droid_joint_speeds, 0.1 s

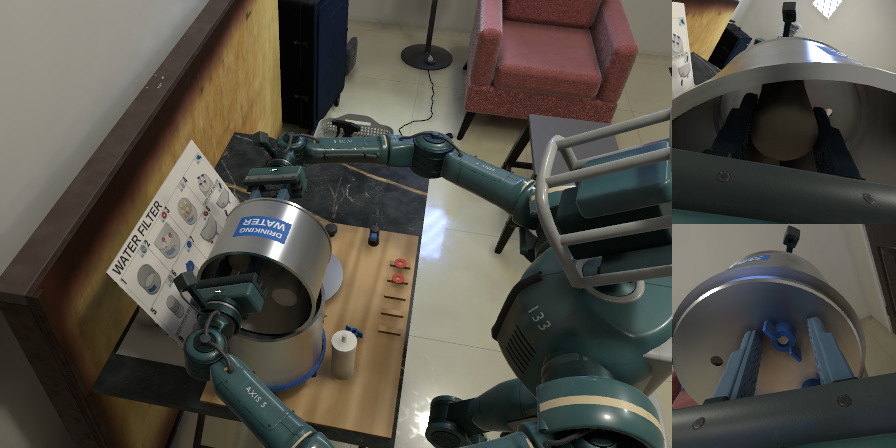R joints 88 35 -84 54 -4 71 -73, 607 -104 1079, 0 100 3, 97 0 -25, 42. L joints 84 26 -78 59 -12 57 -60, 605 -3 1079, 2 -100 3, -91 -1 40, 46. Torso joints 295. Base. Camera 333 682 1836, 12 -72 -69, -98 -20 3

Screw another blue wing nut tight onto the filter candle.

[0.00, 0.01, 0.00, 0.00, 0.00, 0.01, 0.01, 0.98, 0.00, 0.00, 0.00, 0.00, 0.00, 0.00, 0.00, 0.67, 0.000, 0.000, 0.000, 0.00]
